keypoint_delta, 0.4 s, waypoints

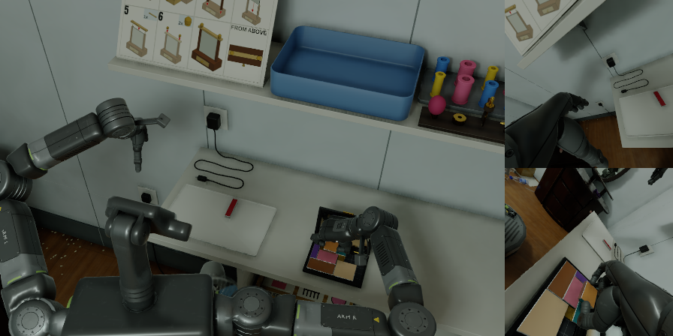R 213 1212 952, 3 97 24, -94 -5 35, 20, tips 17 22 107, 17 70 108, 6 45 62, -10 43 56, -22 42 51. L -297 931 1047, 0 100 0, 4 0 -100, 96, tips 15 12 123, 21 -106 124, 4 -106 125, -13 -107 122, -28 -104 102. Camera 1255, 0 69 73, 100 1 0

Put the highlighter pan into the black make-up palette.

R562518484485499504513501493t500505498i501493498m500500500r500500500l501499500 L500500500501500500501500500
